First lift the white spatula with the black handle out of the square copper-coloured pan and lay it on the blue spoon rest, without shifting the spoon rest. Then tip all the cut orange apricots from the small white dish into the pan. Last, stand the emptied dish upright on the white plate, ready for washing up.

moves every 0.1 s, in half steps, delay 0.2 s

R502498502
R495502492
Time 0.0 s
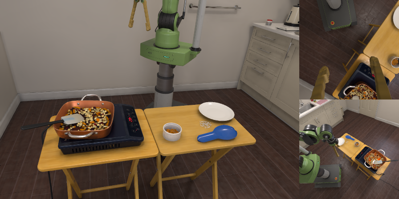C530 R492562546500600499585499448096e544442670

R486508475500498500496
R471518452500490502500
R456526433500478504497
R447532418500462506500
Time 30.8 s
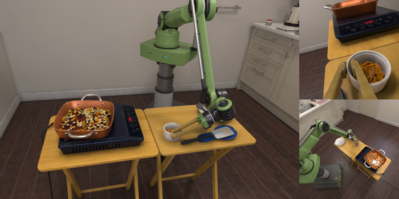C530 R537659448414550488486500599007e572530549

hold
hold
hold
hold
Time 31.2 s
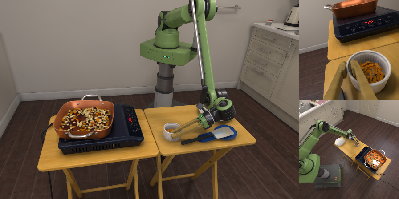C530 R537659448414550488486500599006e572530549

hold
hold
hold
hold
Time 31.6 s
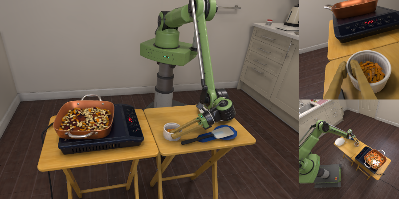C530 R537659448414550488486500599006e572530549

hold
hold
hold
hold
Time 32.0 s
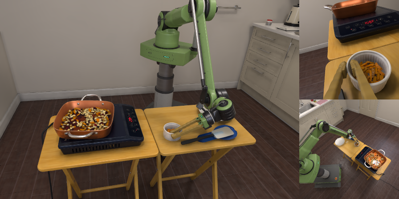C530 R537659448414550488486500599006e572530549

hold
hold
hold
hold
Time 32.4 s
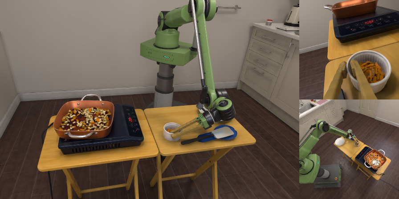C530 R537659448414550488486500599006e572530549

hold
hold
hold
hold
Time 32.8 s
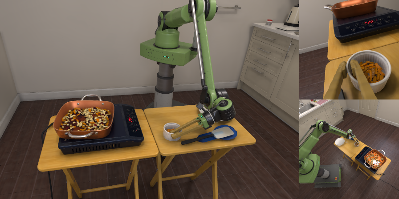C530 R537659448414550488486500599006e572530549

hold
hold
hold
hold
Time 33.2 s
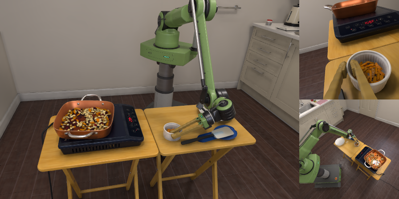C530 R537659448414550488486500599006e572530549

hold
hold
hold
hold
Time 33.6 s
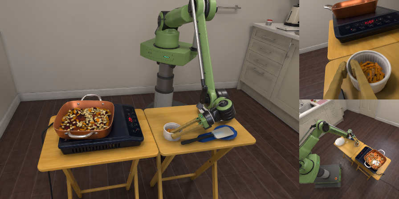C530 R537659448414550488486500599006e572530549

hold
hold
hold
hold
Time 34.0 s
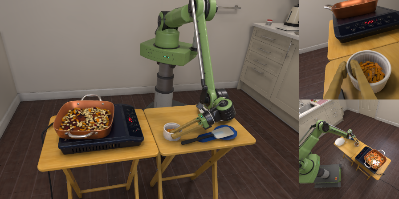C530 R537659448414550488486500599006e572530549

hold
hold
hold
hold
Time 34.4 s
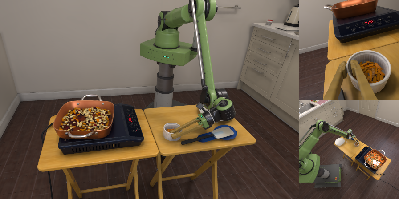C530 R537659448414550488486500599006e572530549

hold
hold
hold
hold
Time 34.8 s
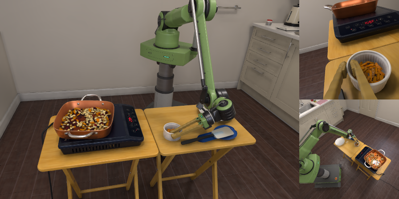C530 R537659448414550488486500599006e572530549

hold
hold
hold
hold
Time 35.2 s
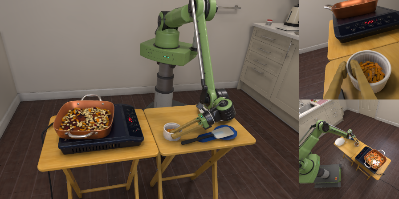C530 R537659448414550488486500599006e572530549

hold
hold
hold
hold
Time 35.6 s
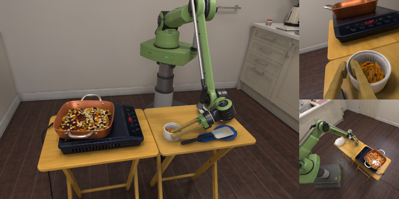C530 R537659448414550488486500599006e572530549

hold
hold
hold
hold
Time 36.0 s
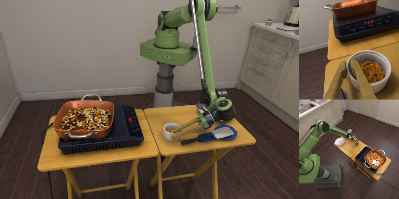C530 R537659448414550488486500599006e572530549

hold
hold
hold
hold
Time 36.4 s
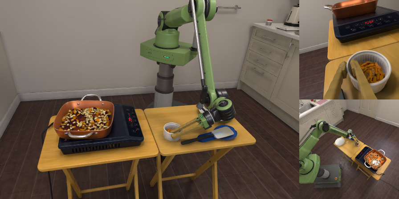C530 R537659448414550488486500599006e572530549

hold
hold
hold
hold
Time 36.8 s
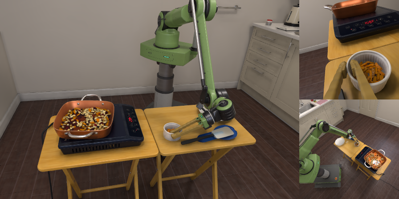C530 R537659448414550488486500599006e572530549

R502476500
R498452500
R488424501498502496500
R474408498497502490500
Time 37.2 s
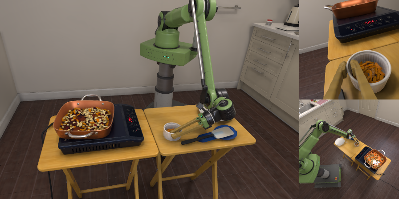C530 R537657448414550488486500599006e572529549

R452406497493504480500
R432414494492506473500
R418426491490506471500
R412434490488506471500
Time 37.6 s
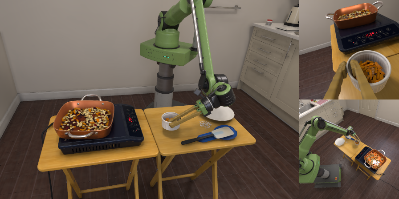C530 R531640447419557488488504599006e566511555

R406442490488506471500
R400448490488506471500
R398456489488506471500
R396462489488506471500
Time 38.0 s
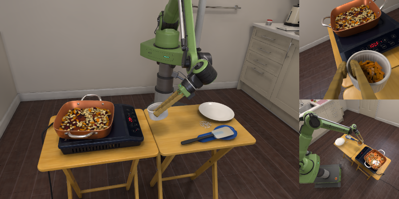C530 R513627445432572487495514599006e551494563

R394470489488506471500
R392476489488506471500
R392480489486506471500
R392484489486506473500
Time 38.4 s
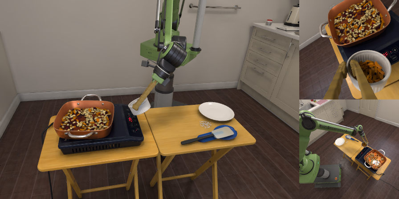C530 R491619442449584483504522597006e535485569

R392490489486506473500
R392492489486506473500
R398494491487506477500
R410494492489504481500
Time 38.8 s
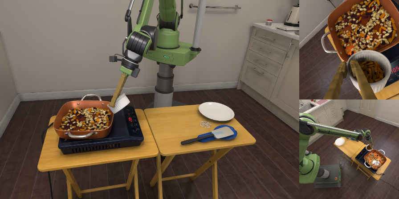C530 R468616439466591476514530594006e520484573

R436496494493502490500
R462496496
R484494499
hold
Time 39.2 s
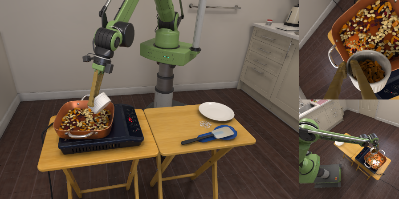C530 R449616437479593470522534591006e508487574

hold
hold
R502496502500500498500
hold
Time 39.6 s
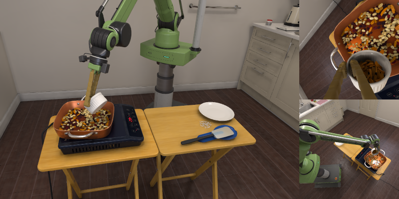C530 R447616437478593470522535591006e507487574

hold
R502496502
hold
hold
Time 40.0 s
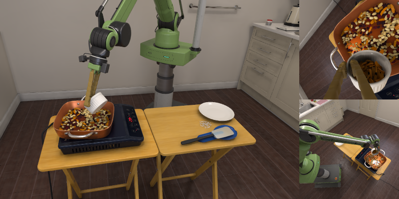C530 R447616437479593470522535591006e507487574

hold
hold
hold
hold
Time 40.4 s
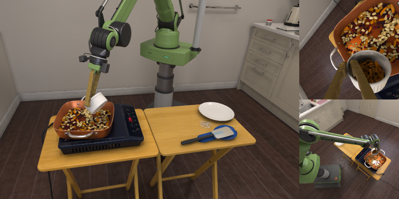C530 R447616437479593470522535591006e507487574

hold
hold
hold
hold
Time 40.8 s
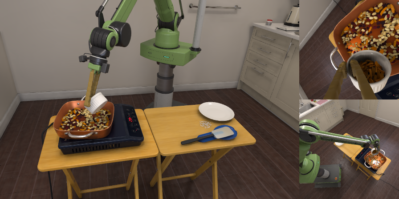C530 R447616437479593470522535591006e507487574

hold
hold
hold
hold
